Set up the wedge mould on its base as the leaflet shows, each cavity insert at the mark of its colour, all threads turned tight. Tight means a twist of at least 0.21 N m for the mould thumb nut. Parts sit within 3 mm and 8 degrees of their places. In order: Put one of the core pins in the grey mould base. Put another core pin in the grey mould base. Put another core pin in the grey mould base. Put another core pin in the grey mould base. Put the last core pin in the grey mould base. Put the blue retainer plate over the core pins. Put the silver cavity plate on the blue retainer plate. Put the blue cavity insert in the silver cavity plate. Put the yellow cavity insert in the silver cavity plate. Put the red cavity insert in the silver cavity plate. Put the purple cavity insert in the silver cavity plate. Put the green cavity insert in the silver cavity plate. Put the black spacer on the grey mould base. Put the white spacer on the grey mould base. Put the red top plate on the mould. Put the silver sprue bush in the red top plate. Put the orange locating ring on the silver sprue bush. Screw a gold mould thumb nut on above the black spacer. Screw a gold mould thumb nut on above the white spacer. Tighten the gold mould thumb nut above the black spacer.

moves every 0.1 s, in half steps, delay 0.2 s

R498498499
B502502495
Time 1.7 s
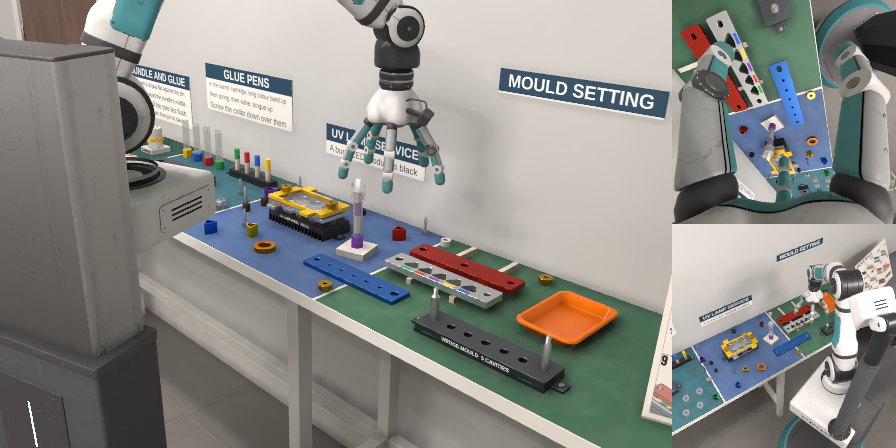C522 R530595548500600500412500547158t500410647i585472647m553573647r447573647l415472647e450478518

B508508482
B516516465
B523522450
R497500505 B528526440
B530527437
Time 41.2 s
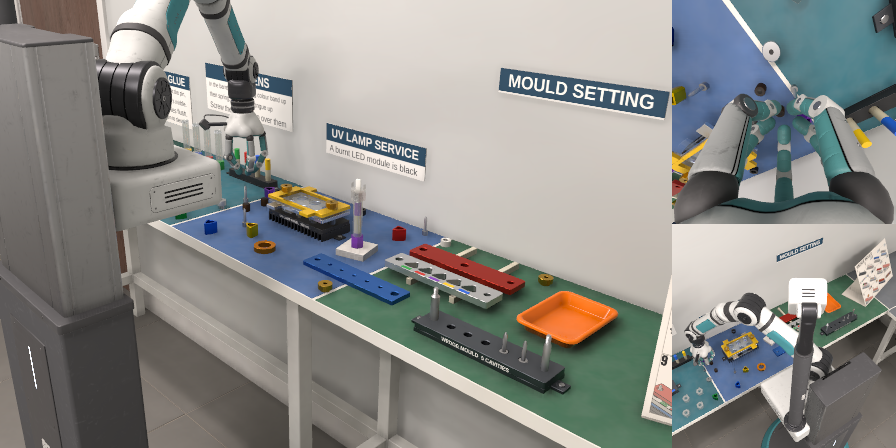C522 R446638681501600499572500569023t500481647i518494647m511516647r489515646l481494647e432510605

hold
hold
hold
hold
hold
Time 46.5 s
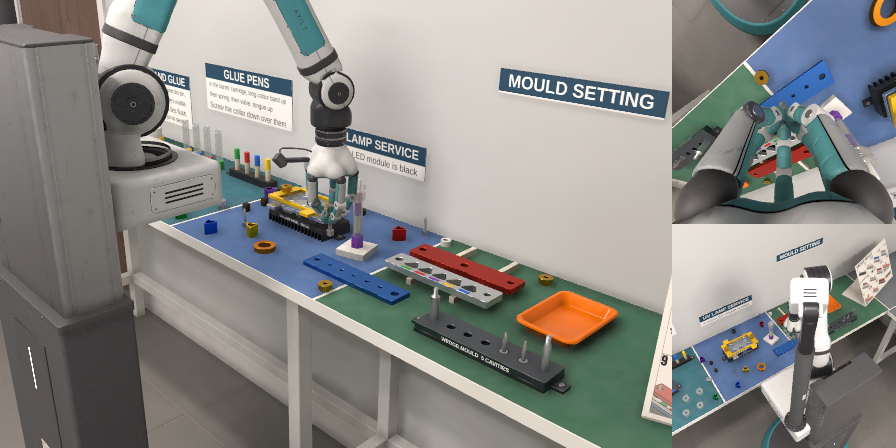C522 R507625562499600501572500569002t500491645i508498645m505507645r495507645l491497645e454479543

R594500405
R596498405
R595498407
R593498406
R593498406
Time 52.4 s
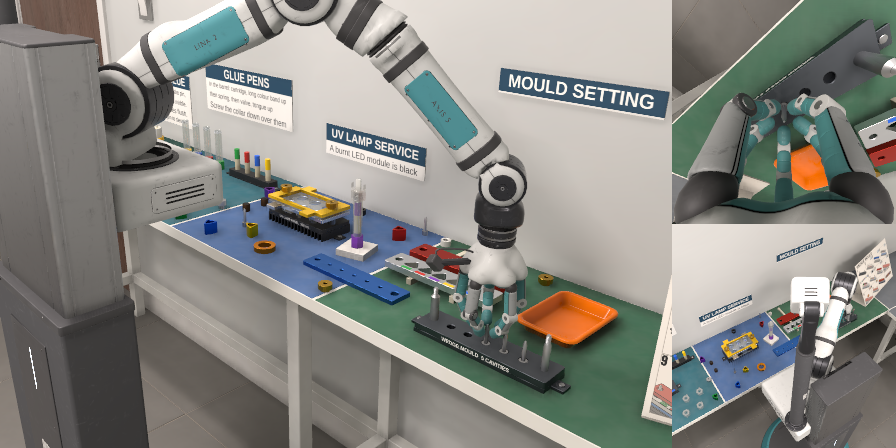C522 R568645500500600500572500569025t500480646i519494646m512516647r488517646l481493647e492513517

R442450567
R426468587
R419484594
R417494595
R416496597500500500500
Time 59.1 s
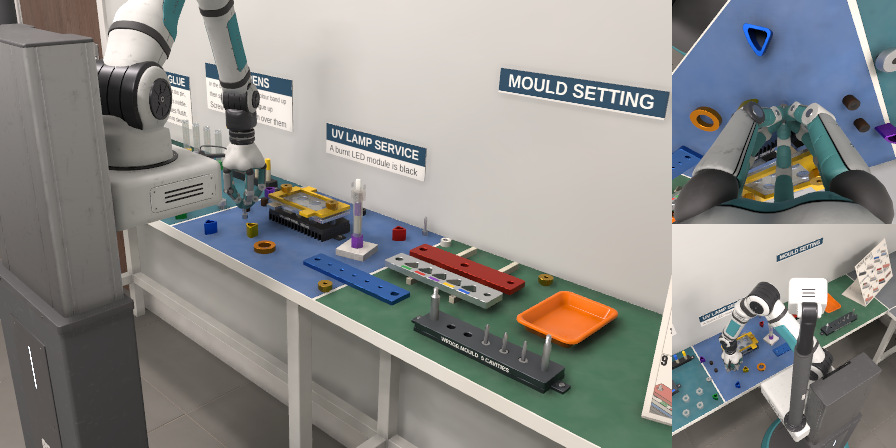C522 R451640640500600500573500569002t500490646i509497646m506507646r495507646l491496646e435490585

R551448438t500505497i493502496m496493495r504495496l508502495
R569464417l509503495
R577480406t500506497i492502495m495492494r505494495l510503494
R579492404t500507496i490503493m493490493r506492494l512503493
R580498402t500509495i488504492m492489492r507491493l513504491
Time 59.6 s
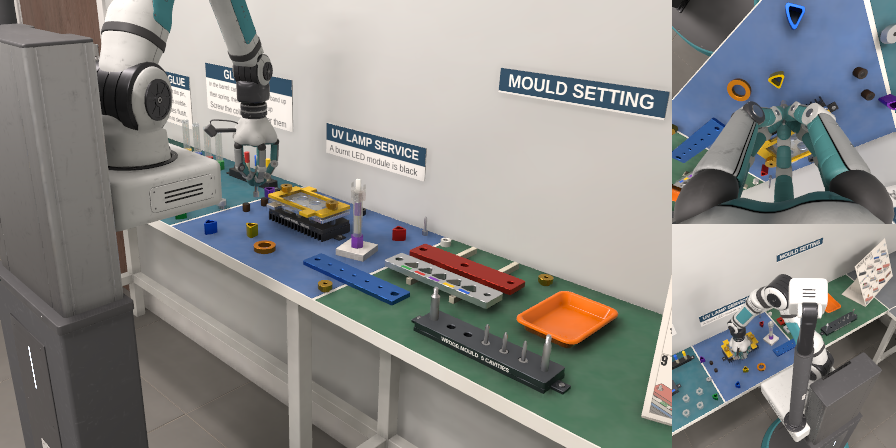C522 R463626625499600500573501569003t500490646i509497646m506507646r495507645l492496646e438481568

R580500402r507490493l514504491
R580500402i488504492m492488491
R580500402
R580498400
R580498400
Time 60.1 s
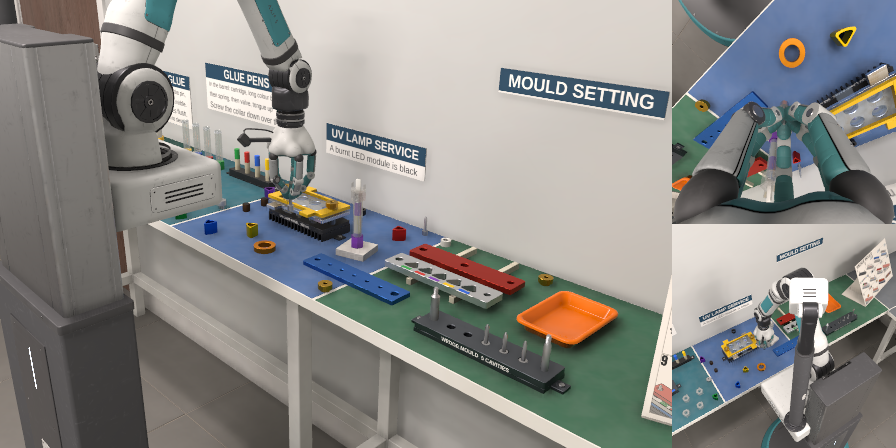C522 R485626598499600500573501569002t500491645i509497645m506507646r495507645l492496646e445479557

R582500402498500498500
R582502402
R582500402
R582500402
R580500402
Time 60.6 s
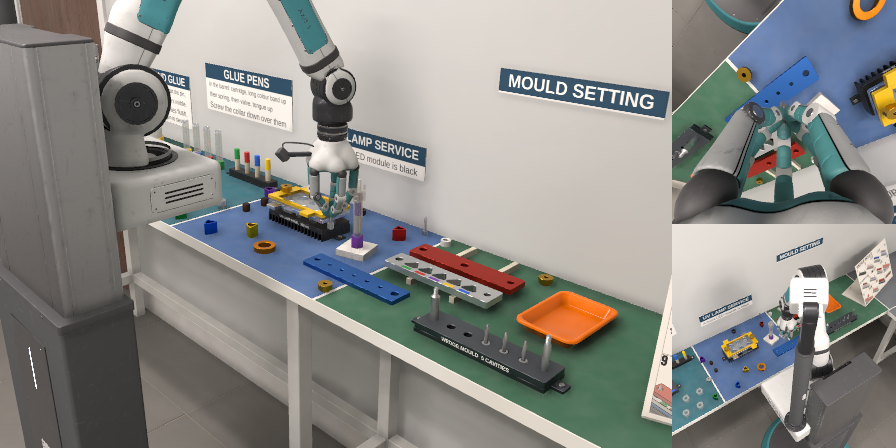C522 R507626572499600500573500569002t500491645i509497645m506507646r495507645l492496646e455480547

R580500400
R582500401
R582500402
R579500404m493488492r507491494
R579500404
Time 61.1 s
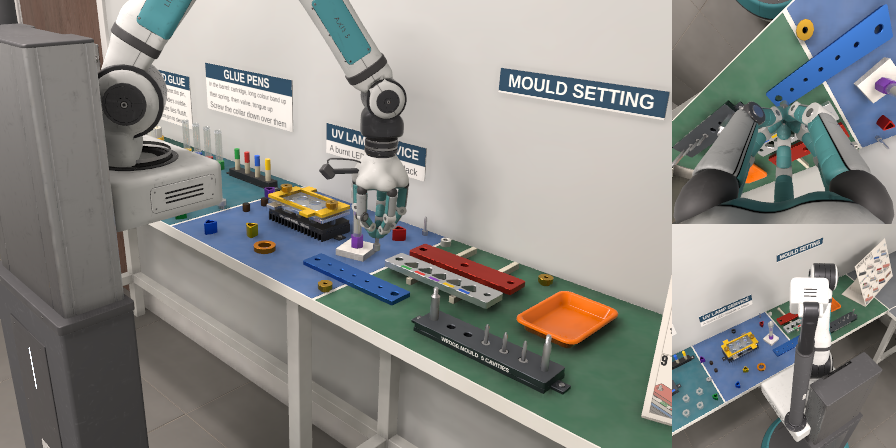C522 R529626545499600500573500569002t500491645i509497645m506507646r495507645l492496646e466485537

R580500402
R579504404t500507496i490502494m494490493r505493495l511503493
R577516408t500508495i489503493m493489492r506492494l512503492
R570528415
R552546436
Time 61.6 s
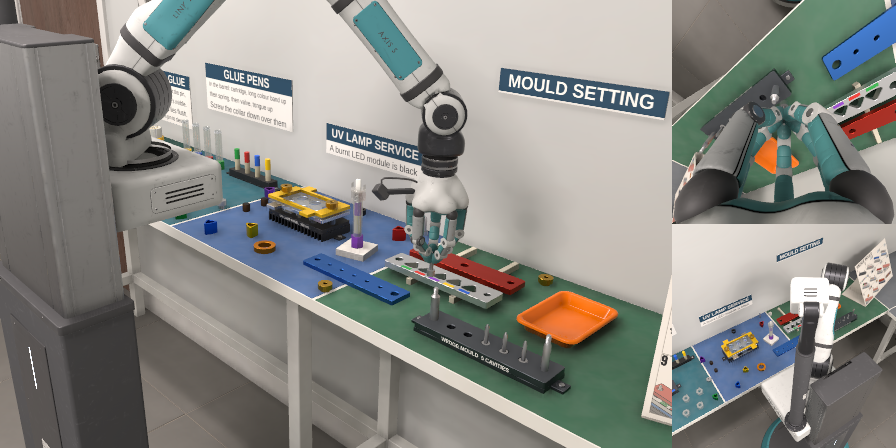C522 R552627519499600500573500569002t500491646i509497645m506506646r495507646l492496646e480496525

R531560461
R513562484t500509495i488503493l513503492
R501552496
R498530502t500508496i490503494m494490493r505493495l511503494
R496508501500500498500t500506496i492502495m495492494r503495496l509502495
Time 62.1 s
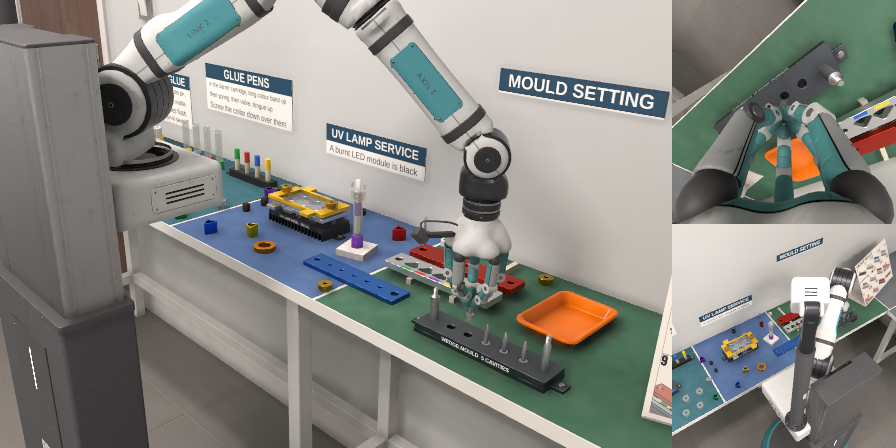C522 R562640506499600500573501569002t500491645i509497645m506506646r495507646l492496645e489507520

Rm496493495r503496497
Rt500506496l508502495
Rl509502495
Rm495492494r504495496l509502494
hold
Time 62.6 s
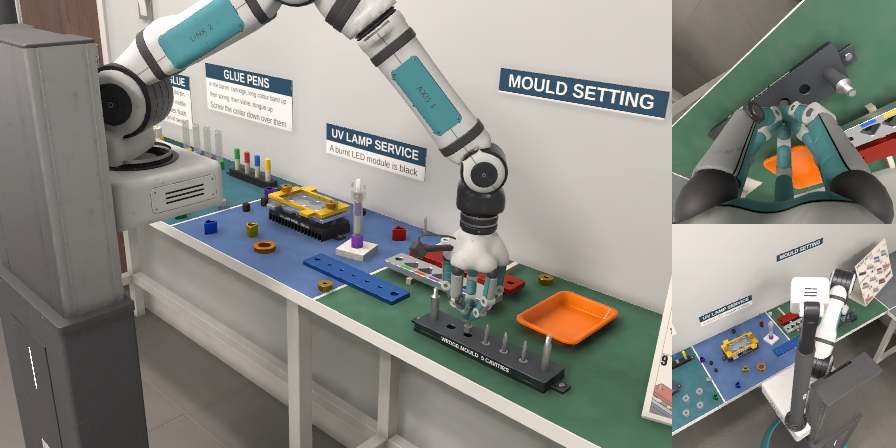C522 R562644506500600500573500569002t500490645i509497645m506507646r495507645l492496646e491510519

R496498501
hold
R496496501
hold
hold
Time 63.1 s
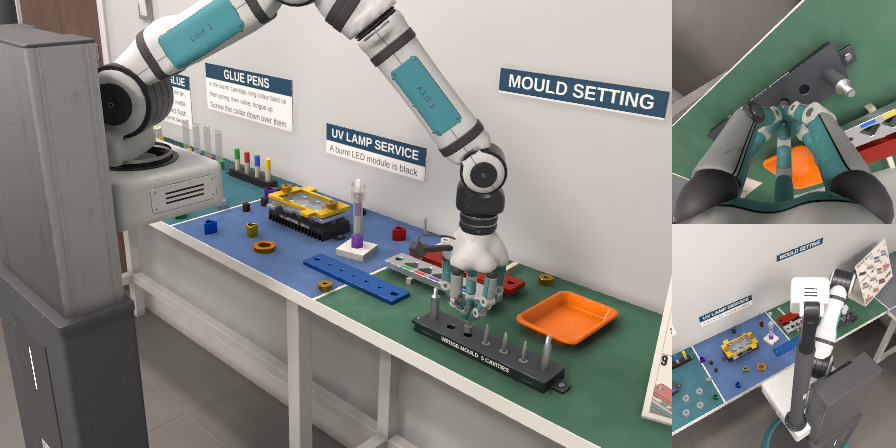C522 R562644506500600500573500569002t500490645i509497645m506506645r495507645l492496645e490509520

R498500500
R498504502
R498508502
R498508500
R498508500
R498506500
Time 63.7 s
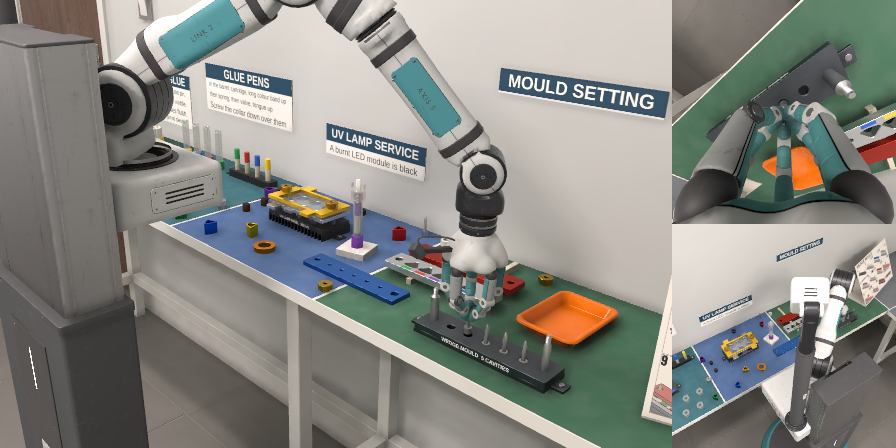C522 R562645507500600500573500569002t500490645i509497645m506506645r495507645l492496645e491510520

R498506502
R496506499
R496508499t500507496i491503495m495492495r503495497
R498508500
R498504502
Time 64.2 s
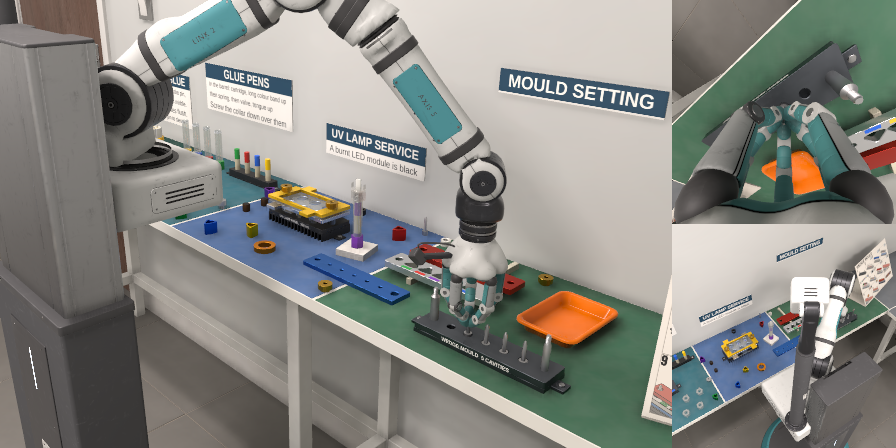C522 R562648507500600500573500569002t500490645i509497645m506506645r495507645l492496645e492512519

R496502501i490503494m495491494l510502494
Rt500508495i489503493m494490493r505493495l512503493
Rt500509494i488504492m493489492r506492494l513503492
Rt500510494i487504492m493488492r506491494l514503492
R498498500
hold
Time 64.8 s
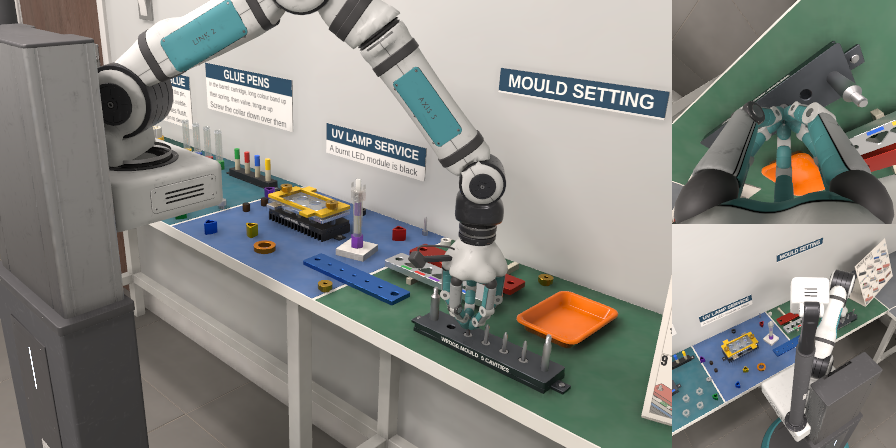C522 R562649507500600500573500569002t500491645i509497645m506506645r495507645l492496645e492512519

hold
hold
Rt500509495i488503493m493490492r505492495l512503492
Rt500504498i495501497m497495497r502497498l506502497
Rt500499500i501500500m499500500r501500500l499500500
Ri502500500m499500500r500501500l498500500
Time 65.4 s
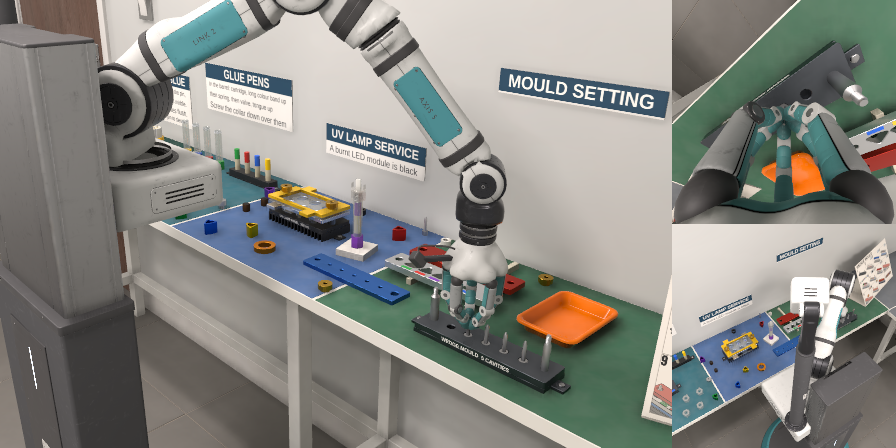C522 R562648507500600500573500569002t500490645i509497645m506506646r495507645l492496646e492512519

Rt500498499i502500500m499501500l498500500
Ri503500499r499501499l498501500
Rt500497500i503499500m500501500r498502500l497500500
Rt500493500i507498500m503506499r495506500l493499500
Rt500492501i508498501m506509499r494507501l491498500
Ri507498501m504507500
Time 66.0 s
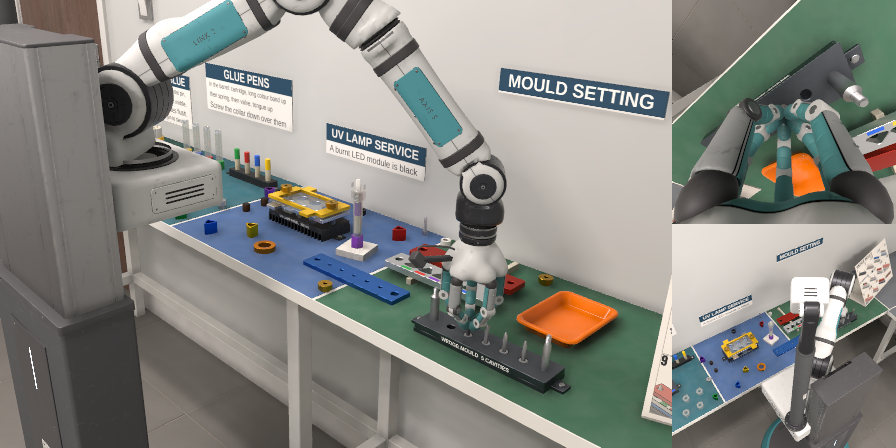C522 R562649507500600500573500569008t500487645i513496645m506508646r493509645l488496646e493512519

Rt500497501l495499501
R496486501r499502501l498500501
R495472503i500499501m501501501
R495460517500504500500
R496452538502508500500
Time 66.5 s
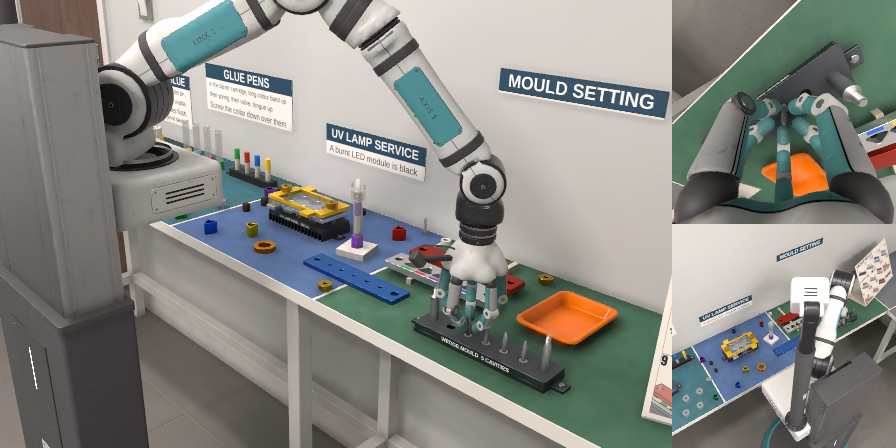C522 R562647507500600500573500569024t500479646i521494646m510516646r488516646l480494647e491511520

R494456570506516503500
R493468600510524504500i499500500m501500500l501499500
R492482616511532504500
R491492620514538502500
R491496622516540501500
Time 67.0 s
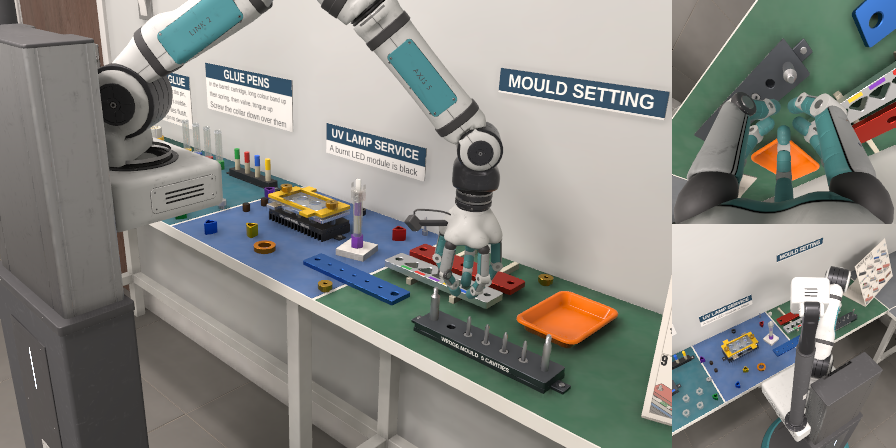C522 R561637525499600505582498557025t500479646i520493647m512516646r488516647l480494647e488504529

R489498622516542501500
R489500620516544501500
R491498620518546499500
R489498622519546497500
R489498622517546495500
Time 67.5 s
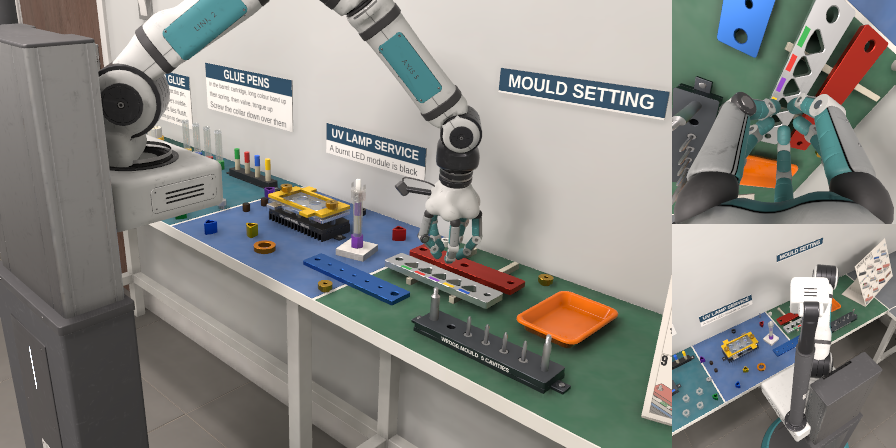C522 R559637559502598519598494519025t500479646i520493647m512516646r488516647l481493647e486503541

R489498622517544493500
R489498622517544493500
R491500620514542492500
R491500620512538492500
R489500620512534492500
